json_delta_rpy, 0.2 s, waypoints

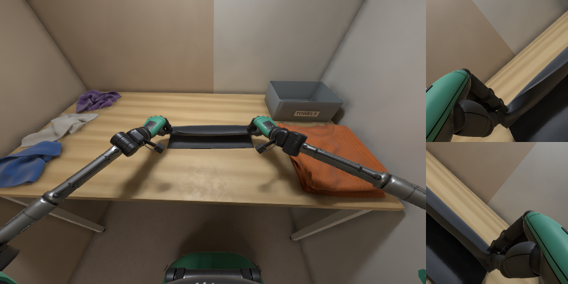R 609 -171 59, 50 19 -85, 79 31 53, 0, tips 16 41 125, 21 54 127, 3 47 125, -13 47 122, -28 49 110. L 612 199 59, 51 -16 -84, -80 28 -54, 0, tips 13 -45 123, 22 -52 126, 4 -49 126, -12 -47 122, -28 -49 109. Base. Head 0 40. Camera 138 0 496, 68 0 -73, 0 -100 0

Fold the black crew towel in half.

{"right": {"position": {"x": -12.0, "y": -1.2, "z": -12.7}, "rotation": {"roll": 0.0, "pitch": -0.4, "yaw": 0.0}, "thumb": {"thumb_x": 5.6, "thumb_y": 44.9, "thumb_z": -28.1}, "index": {"index_x": -2.8, "index_y": -28.1, "index_z": -14.0}, "middle": {"middle_x": 2.9, "middle_y": -12.8, "middle_z": -7.7}, "ring": {"ring_x": 0.0, "ring_y": -0.1, "ring_z": 0.0}, "little": {"little_x": 0.1, "little_y": 0.0, "little_z": 0.0}}, "left": {"position": {"x": -11.1, "y": 0.1, "z": -12.8}, "rotation": {"roll": -0.2, "pitch": -0.3, "yaw": 0.0}, "thumb": {"thumb_x": 8.5, "thumb_y": -37.8, "thumb_z": -25.4}, "index": {"index_x": -4.8, "index_y": 28.3, "index_z": -15.2}, "middle": {"middle_x": 1.8, "middle_y": 12.7, "middle_z": -8.3}, "little": {"little_x": 0.0, "little_y": -0.7, "little_z": 0.0}}, "base": {"forward": -0.1, "left": 0.0, "turn_left": 0.0}, "head": {"pan": 0.0, "tilt": -0.1}}
